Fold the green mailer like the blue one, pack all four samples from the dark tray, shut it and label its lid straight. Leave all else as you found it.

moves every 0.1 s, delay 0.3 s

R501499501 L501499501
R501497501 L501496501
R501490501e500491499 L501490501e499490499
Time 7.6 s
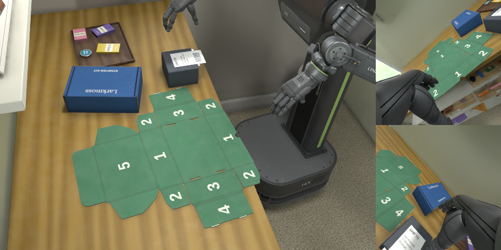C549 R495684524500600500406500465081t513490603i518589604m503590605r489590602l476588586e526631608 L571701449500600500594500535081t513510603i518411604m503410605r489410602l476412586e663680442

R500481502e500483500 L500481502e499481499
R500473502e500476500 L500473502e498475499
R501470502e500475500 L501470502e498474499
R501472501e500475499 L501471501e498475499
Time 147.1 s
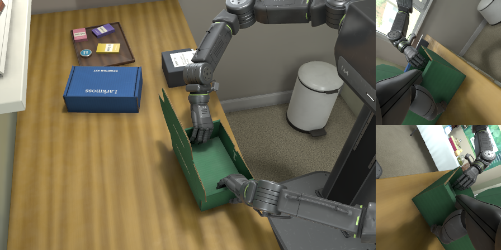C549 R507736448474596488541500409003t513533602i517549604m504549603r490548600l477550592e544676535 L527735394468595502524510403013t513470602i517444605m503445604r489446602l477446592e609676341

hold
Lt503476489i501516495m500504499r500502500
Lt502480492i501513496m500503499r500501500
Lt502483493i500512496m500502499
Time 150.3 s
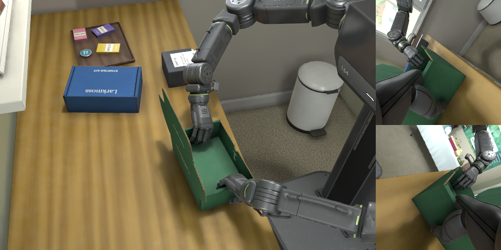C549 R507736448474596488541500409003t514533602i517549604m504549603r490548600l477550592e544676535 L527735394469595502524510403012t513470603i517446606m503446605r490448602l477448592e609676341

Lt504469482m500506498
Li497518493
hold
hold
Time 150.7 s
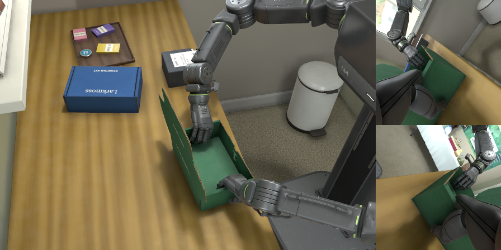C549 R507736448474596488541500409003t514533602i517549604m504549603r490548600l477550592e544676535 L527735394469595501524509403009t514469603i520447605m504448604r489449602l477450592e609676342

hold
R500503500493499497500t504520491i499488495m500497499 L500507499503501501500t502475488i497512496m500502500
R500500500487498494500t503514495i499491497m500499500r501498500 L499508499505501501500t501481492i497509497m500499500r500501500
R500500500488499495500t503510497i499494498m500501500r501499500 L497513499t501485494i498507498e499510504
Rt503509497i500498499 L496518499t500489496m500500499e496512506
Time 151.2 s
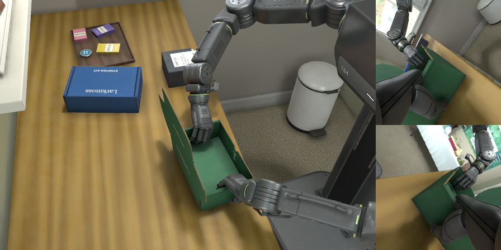C549 R507736448474596488541500409003t514533602i517549604m504549603r490548600l477550592e544676535 L527735393469595501524509403007t514469603i520449605m503449604r490450602l477450592e609676341

R499503500t502508498i501500500m500502501 L495521499t500491497i500506498e497511506
Rt502506498i501501500r499501500 L496522498t500491497i500505498
Rt501507498i501498500m500500501l500499500 Lt500490498i500502499m500499501
Rl500498500 Lt500491498
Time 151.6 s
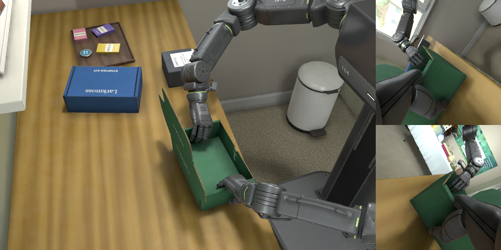C549 R508735448478595477542488410006t514530604i516548604m504549603r491547601l477550592e545679536 L527736394469595504524512404009t514471603i518450605m503448604r490450602l477450592e609677342

R498501498500500500500t500506499 L498502498500500500500
Rt501506499i500496499r500502501
Rm500499500l500499500
Rt501507498l500498500
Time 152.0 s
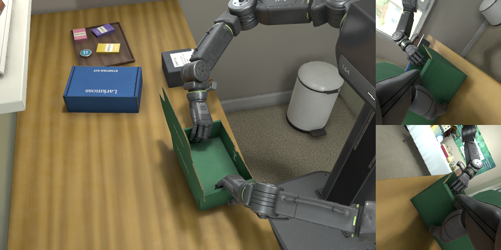C549 R508735448478595476542487410007t515530603i517549605m504550604r490549601l476549592e546680536 L526736394469595504524512404012t513474604i518451604m503448604r490451602l477450592e608677343

hold
R501504500t500506498l501499500 L503503499502500501500t500492498
R501507500500500499500l502499500 L506504498503501502500i500502500m500499500
R501512500 L507504497503501502500
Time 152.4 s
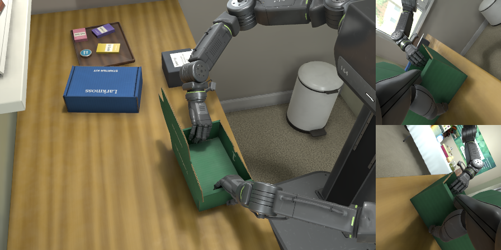C549 R507735448478595476542487410006t515530604i518549605m504549604r490550602l476548592e546679537 L525736394470595503524511404012t513474604i518451604m503448604r490451602l477450592e608677343

R500517499500500499500i500497499 L506504497i500501500
R499521498t499505498l500498499
R498522498 L503505497502500501500t501492498
R498523499
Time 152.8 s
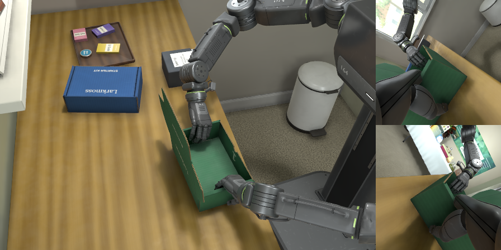C549 R507736448479595476542486410006t514531604i518549605m504549605r490551602l477548592e546680537 L526736394469595505523513404013t513474604i518451605m503447604r490451602l477450592e609677342

Rl500499500
hold
R497502499500500500500 L497502499500500500500
hold
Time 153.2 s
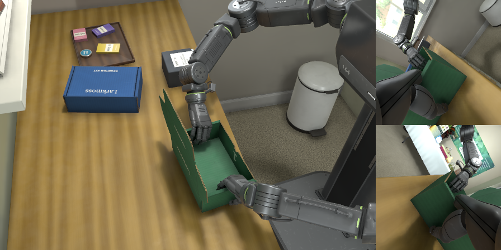C549 R507736447480595475542485411006t513530604i518549605m504549605r490551602l477548592e545681535 L527736394469595505524513404013t513475605i518451605m503447604r490451602l477450592e609677342

Rl501498499
Rl500498499
hold
R501504501t500504499i500499500l500499500 Lt500495499
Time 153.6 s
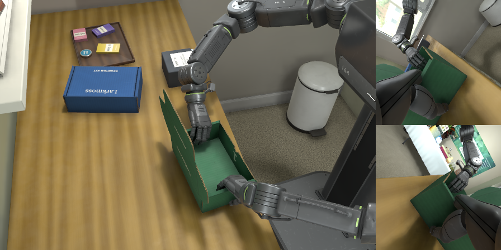C549 R507736447482595476542486411006t513530604i518549605m504549605r490551602l477549592e545681535 L527736394469595504524512404013t514475605i518451605m503447604r490451602l477450592e609677342

R502505502t500501500i500499500l501500500 L501504500t500499500i500501500
R502506504500500501500t500499500i500501500m500501500r500501500l500501500 L502505499502500501500t500501500i500499500m500499500r500499500l500499500
R503506504t500498500i500502500m500502500r500502500l500502500 L502505499t500501500i500498500m500498500r500498500l500498500
R502506505500500501500t500498500i500502500m500503500r500503500l500502500 L502505499502501501500t500501500i500497500
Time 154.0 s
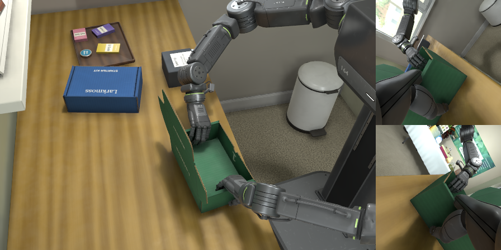C549 R507736447481595475542485411007t513530604i518549605m504549605r490551602l477548592e545681535 L527736394469595504524512404013t514475605i518451605m503447604r490451602l477450592e609677342

R502504504t500497500i500502500m500503500r500503500l500502500 L502503498m500501500r500498500l500498500
R502502503t500498500 L502501498502500500500m500501500
R501498503501500500500 L502497498501500498500
R501495502503499497500l501501500 L501494498501501494500t500499499
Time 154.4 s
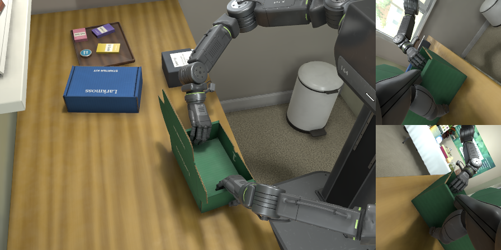C549 R507736447481595476542486411010t513528604i518551605m504551605r490552602l477551592e546681536 L527736394469595506523514404017t513477605i518450605m503445604r490449602l477449592e609677342

R500493501506498492500l501500500 L500492498502502489500
R499492499507498490500 L499492499502501487500i500498500r500497500l500495500
R500494499506499493500 L499495500501501491500m500499500
Li500498500
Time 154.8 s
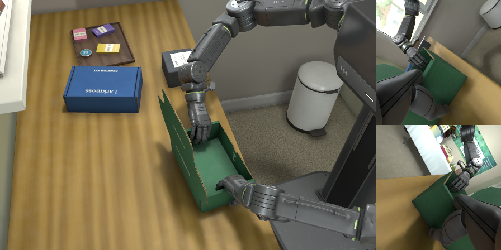C549 R507736448481596477542487410014t513526604i518553605m504553605r490554602l476552592e545680536 L527735394471595506523514404018t513478605i518448605m503446604r490448602l477447592e609677342

Ri500501500m500501500r500501500l500502500 Lt499500500r500498500
Lm500499501
Rt500498500l500505500
Ri500501500m500501500 Li500499500
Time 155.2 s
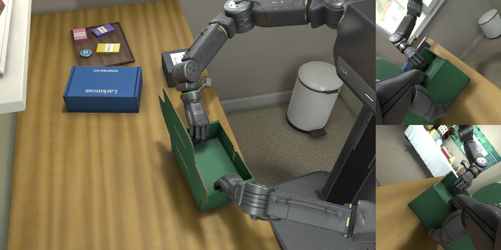C549 R507734448492598484543489410014t513526604i518553605m504553605r490554602l477552592e543678532 L527733393484598508523512403018t514477604i518447605m503446604r490446602l477443592e605676344

Ri500501500
R501500501 L502500500
Rt500499500
Rt500499501
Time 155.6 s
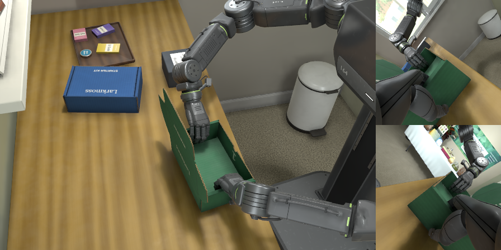C549 R507734448491598485543490410016t513525604i518554605m504554605r490555602l477556592e543678532 L527733393484598508523512403019t513477604i518446605m503445605r490444602l477443592e605676344

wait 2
R501500500 L501500501
Lt500499501m500501500r500501500l499501500
L502502500500499503500t500497499
L502504500499498508500t500499500
L503506499499497511500i500501501
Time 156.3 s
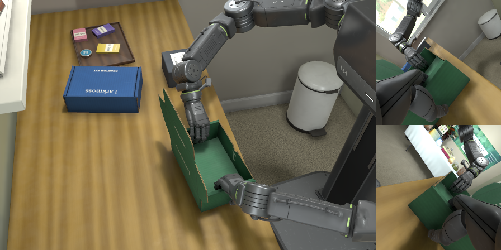C549 R507734448491598485543490410019t513523605i518555605m504555605r490555602l477557592e543678532 L527733393484598508523512403019t513477604i518445605m503445605r490444602l477443592e605676344

L503506499499497512500
L502505499500498509500i500501500
hold
L501502500500500502500
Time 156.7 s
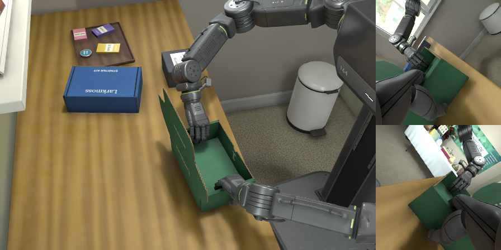C549 R507734448492598485543490410019t513523605i518555605m504555605r490555602l477557592e543678532 L527735393476597507524513404017t513475604i518445605m503445605r490445602l476443592e608677342

Rt500502500i500499500m500499500r500499500l500498499 Lt500499500i500502500m500502500r499501500l500502500
Rt500506500i500495500m500496500r500496500l500494499 Lt500496500i500504500m500505500r499504500l500506500
L501503500m500505500r500504500
Rt500505500i500495500m500496500r500496500l500496500 Lt500496500i499500500m500506500r500504500l500506500
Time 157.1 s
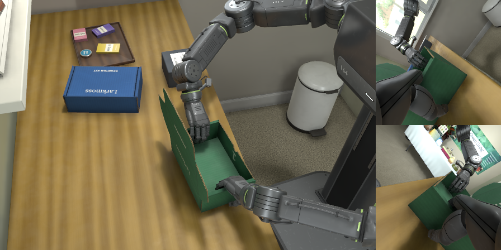C549 R507734448491598485543490410019t513524605i518555605m504555605r490555602l477557592e543678532 L527735393468595507525515404017t513476604i518446605m503445605r490445602l476443592e611678341

Rt500505500i499500500m500496501r500496500l500496500 Lt500496500m500500499r500504500l500506500
Rt500505500i500501500m500496501r500496500l500496500 Lt500496500i500499500r500505500l500506500
Rt500505500m500501500r500495500l500496500 Lt501491497i500507498m500505498r500501500l501502499
Rt501511496i500492498m500497498r500499499l500496500 Lt502478490i500514495m500510496r501504499l502504499
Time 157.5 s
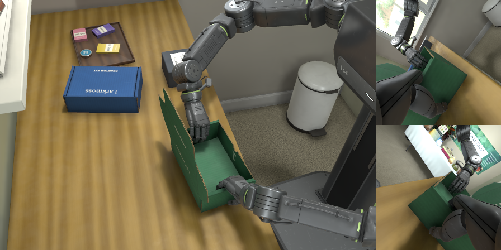C549 R507734448491598484543490410009t513529605i518552606m504551605r490551602l477552591e543678532 L527735393468595507525516404011t513472604i518447606m503449606r489449602l476450592e611678341

Rt503524488i499485494m500493495r500496498l500499500 Lt505467481i499520492m501513495r501506498l501504499
Rt505534479i499479491m500489495r501494498l500498499 Lt505467481i499519492
Rt505534478r501495498l501497499 Ll500504499
Rt505533480 Lr500505498l501504499
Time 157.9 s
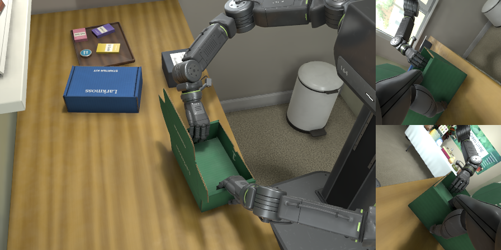C549 R507734448491598485543490410006t513532605i518551605m504550605r489549602l477549592e543678532 L527735393468595507524515404007t513470604i518449605m503450605r489450602l476451592e611678341

Rr500494498
Ri503481492r500495498
Rt505533480l501497499 L502503500r501505498
hold
L502504500
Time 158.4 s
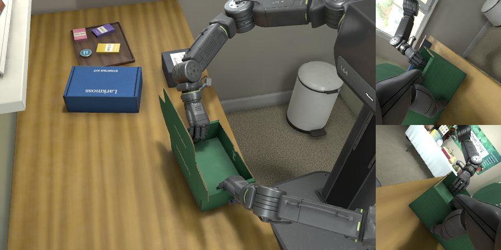C549 R507734448491598485543490410003t513533604i513549605m503549605r489548602l476548592e543678532 L527735393468595507524515404003t513468603i518452604m504452605r489453602l476453592e611678341

hold
hold
hold
L502509501t503471484i499513494e498502502
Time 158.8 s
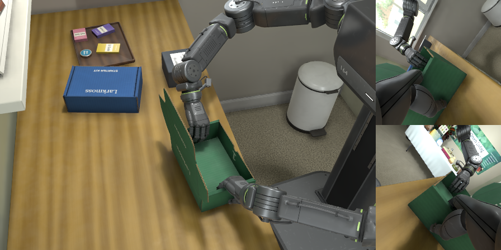C549 R507734448491598485543490410003t514533604i520549605m503549605r489548602l477548592e543678532 L527735393468595507524515404003t513468603i518452604m504452605r490453602l476453592e611678341

L502514501t503475488i499511496m499507497r500504498
L501518501t502477489r500503499l501502499
L500520501t502479491i499510497m500506498
L499520500t502481492i499509497r501503499
L499501499500500500500
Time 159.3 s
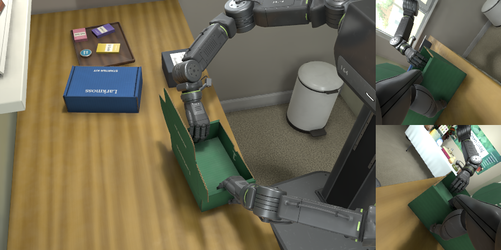C549 R507734448491598485543490410003t514533604i520549605m503549605r489548602l477548592e543678531 L527736393468595507524515404003t513468603i518452604m504452605r490453602l476453592e610677341

Rt502533480l499498500 Lt503481492
R499500499 Lm500506497
hold
Rl500497499
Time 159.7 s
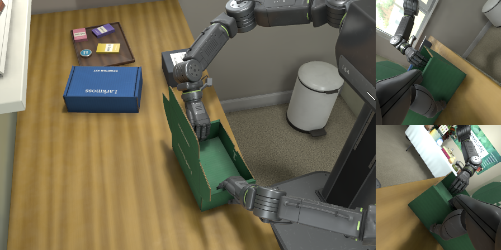C549 R508734448491598485543490410003t514533604i520549605m503549605r489548602l477548591e543678531 L527736393469595507525515404004t512469603i517452605m504452605r490452602l476452592e610678342

Lt501484494i500507497m500505498r500502499
L501507501500499501500t501488495i500505497m500504498
L501512501499499501500t501490496i500504498m500503498
L500516501t500492498i500503499m500503499r500501499l500502499
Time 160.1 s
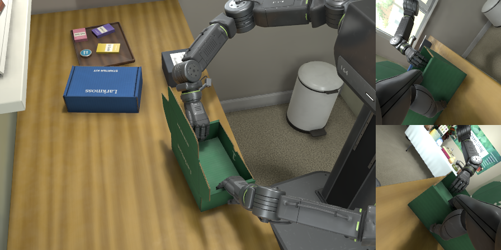C549 R507734448491598485543490410003t514533604i520549605m503549605r489548602l477548592e543678531 L526736393469595507525515404004t513469603i517452605m504452605r490452602l476452592e610678342

L499519500t501493498i500502499m500502499
Lt501494499i500502500r500501500
L499519499l501501500
Lt501494499i500501500
